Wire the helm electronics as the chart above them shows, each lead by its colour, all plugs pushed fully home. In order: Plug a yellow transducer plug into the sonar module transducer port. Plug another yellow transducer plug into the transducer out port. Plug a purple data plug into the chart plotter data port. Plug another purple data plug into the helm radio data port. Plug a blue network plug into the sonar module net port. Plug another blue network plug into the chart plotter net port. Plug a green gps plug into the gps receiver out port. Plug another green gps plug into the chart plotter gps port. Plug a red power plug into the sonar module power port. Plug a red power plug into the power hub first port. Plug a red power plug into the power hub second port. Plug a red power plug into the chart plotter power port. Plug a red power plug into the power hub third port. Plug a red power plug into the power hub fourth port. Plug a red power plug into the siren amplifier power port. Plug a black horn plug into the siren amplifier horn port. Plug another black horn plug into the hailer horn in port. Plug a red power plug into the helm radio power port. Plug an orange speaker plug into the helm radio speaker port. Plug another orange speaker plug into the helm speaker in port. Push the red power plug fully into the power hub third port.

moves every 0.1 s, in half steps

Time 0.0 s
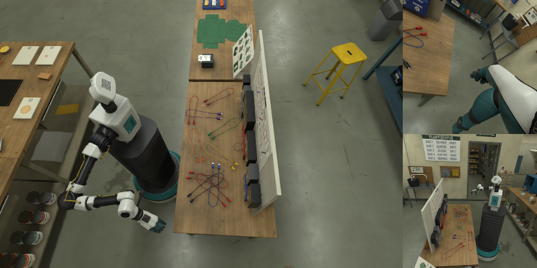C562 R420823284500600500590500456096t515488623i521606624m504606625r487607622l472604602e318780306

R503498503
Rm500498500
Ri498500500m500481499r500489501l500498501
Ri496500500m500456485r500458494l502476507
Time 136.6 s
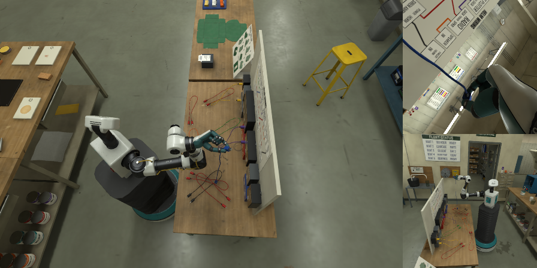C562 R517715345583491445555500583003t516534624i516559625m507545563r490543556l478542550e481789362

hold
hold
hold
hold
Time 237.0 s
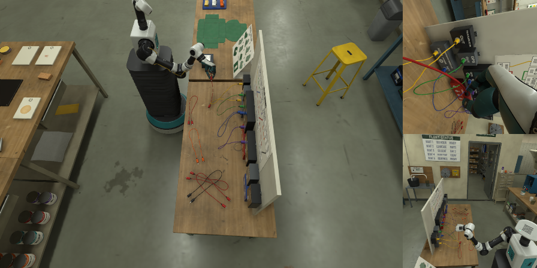C562 R506809537508574433600492503002t515536623i516560625m507545562r490542556l478542551e442841584

R497364503486440486500
R495368504483442485500
R494366502482442487500
R494366502480444488500
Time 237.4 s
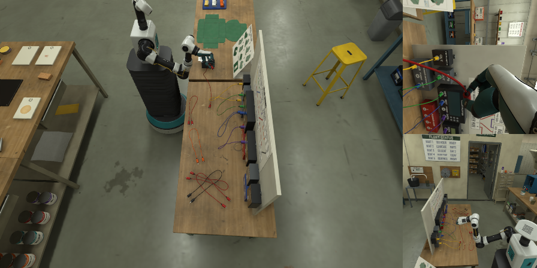C562 R507783537542563435589486544002t515536623i516560625m507545562r490542556l478542551e450829571

R496368501477446488500
R496372501477448488500
R496382501480452491500
R496390501481456492500
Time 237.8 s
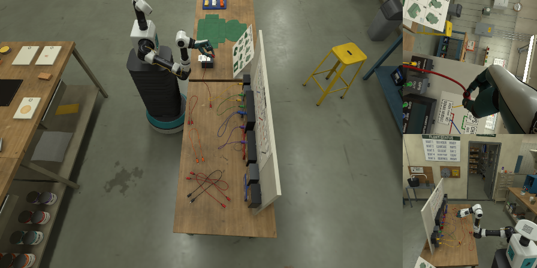C562 R508760537565550443570489570002t515536623i516560625m507545562r490542556l478542551e453812553

R497398500484458493500
R497402500485458491500
R496402498487458490500
R496402498488458489500
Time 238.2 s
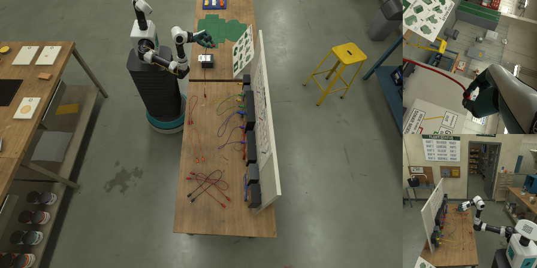C562 R508738537583539461543496590002t515536623i516560625m507545562r490542556l478542551e451796541

R497402497490456488500
R496404498492454486500
R495408497490456485500
R495424497493464485500
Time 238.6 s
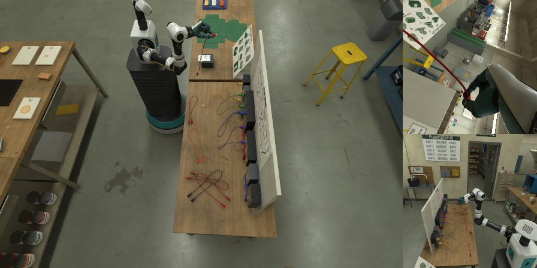C562 R508722537594531483518499598002t515536623i516560625m507545562r490542556l478542551e448779536

R496446501496474488500
R497472503498486494500
hold
Rt506532485r500501499
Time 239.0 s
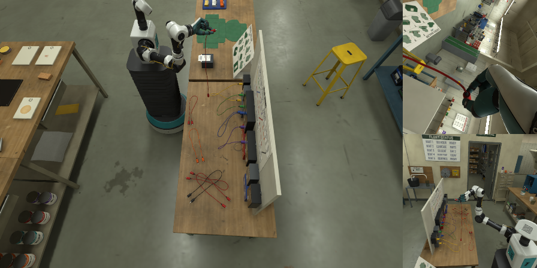C562 R508715537596526495505501600002t515536623i516560625m507545562r490542556l478542551e447773535

hold
hold
hold
hold
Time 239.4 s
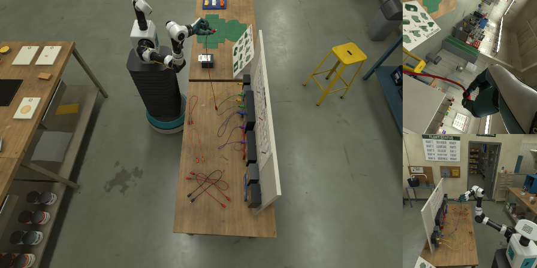C562 R508715537596526494506501600002t516535624i516560625m507545562r490543556l478542551e447773535

hold
hold
hold
hold
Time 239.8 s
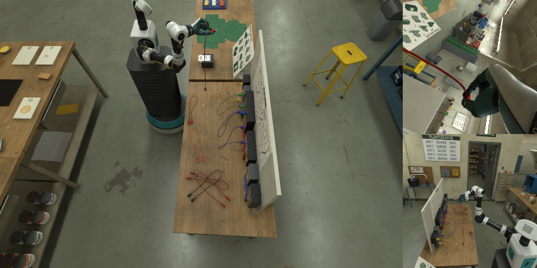C562 R508715537596526494506501600002t516535624i516560625m507545562r490543556l478542551e447773535

hold
hold
hold
hold
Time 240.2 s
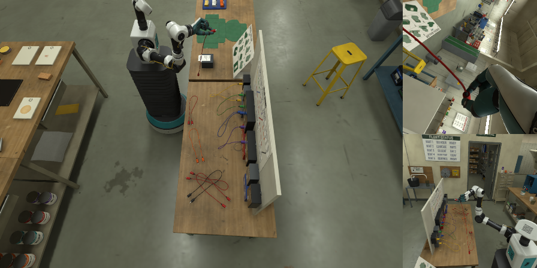C562 R508715537596526494506501600002t516535624i516560625m507545562r490543556l478542551e447773535

hold
hold
hold
hold
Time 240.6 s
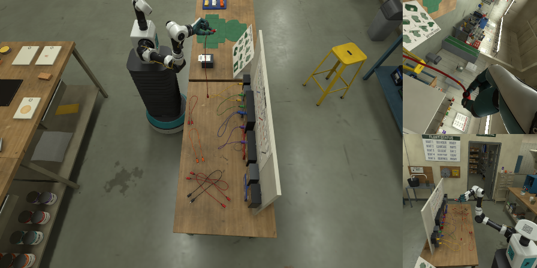C562 R508715537596526494506501600002t516535624i516560625m507545562r490543556l478542551e447773535

hold
hold
hold
hold
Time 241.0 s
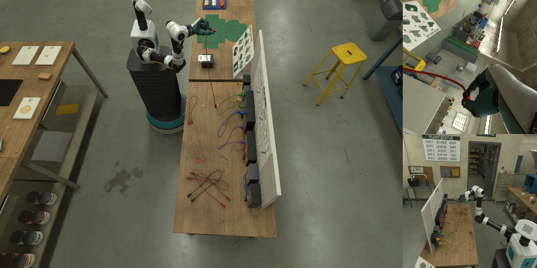C562 R508715537596526494506501600002t516535624i516560625m507545562r490543556l478542551e447773535

hold
hold
hold
hold
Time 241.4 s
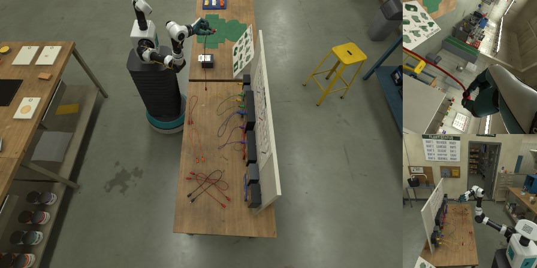C562 R508715537596526494506501600002t516535624i516560625m507545562r490543556l478542551e447773535

hold
Rt503532484
hold
hold
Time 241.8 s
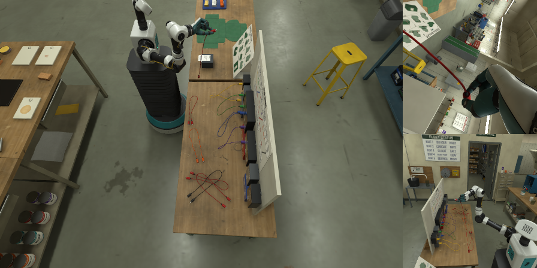C562 R508715537596526494506501600002t516535624i516560625m507545562r490543556l478542551e447773535

hold
hold
hold
hold
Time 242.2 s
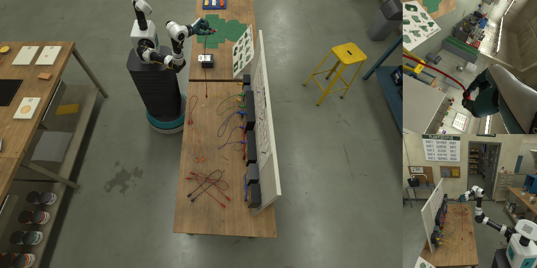C562 R508715537596526494506501600002t516535624i516560625m507545562r490543556l478542551e447773535

hold
hold
hold
hold
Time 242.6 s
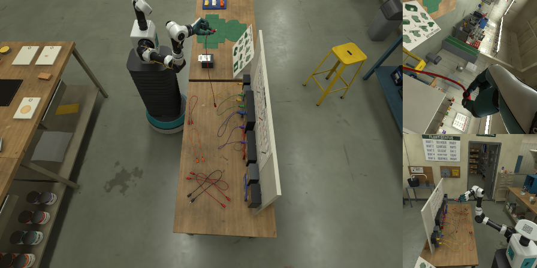C562 R508715537596526494506501600002t516535624i516560625m507545562r490543556l478542551e447773535

hold
hold
hold
hold
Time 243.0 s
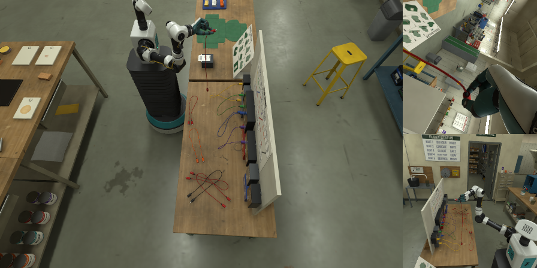C562 R508715537596526494506501600002t516535624i516560625m507545562r490543556l478542551e447773535

hold
hold
hold
hold
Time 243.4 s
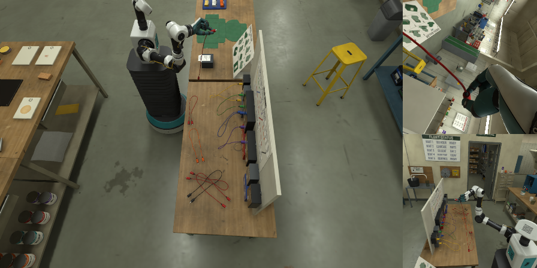C562 R508715537596526494506501600002t516535624i516560625m507545562r490543556l478542551e447773535

hold
hold
hold
hold
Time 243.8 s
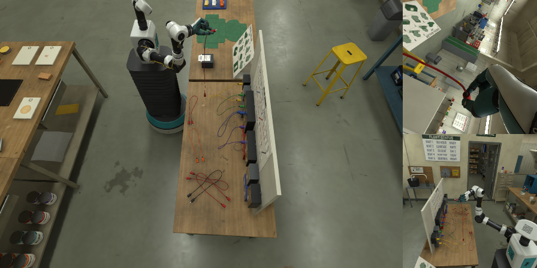C562 R508715537596526494506501600002t516535624i516560625m507545562r490543556l478542551e447773535

hold
hold
hold
hold
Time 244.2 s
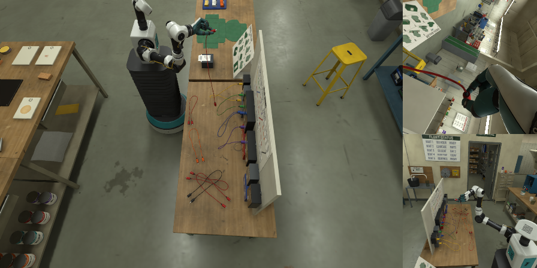C562 R508715537596526494506501600002t516535624i516560625m507545562r490543556l478542551e447773535

hold
Rt504532485i507467482
hold
hold
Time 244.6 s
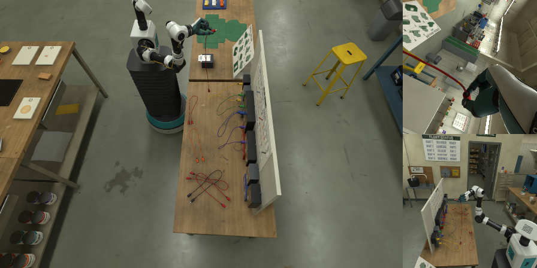C562 R508715537596526494506501600002t516535624i516560625m507545562r490543556l478542551e447773535

hold
hold
hold
hold
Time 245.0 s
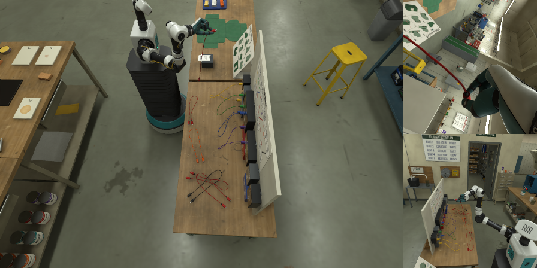C562 R508715537596526494506501600002t516535624i516560625m507545562r490543556l478542551e447773535

hold
hold
hold
hold
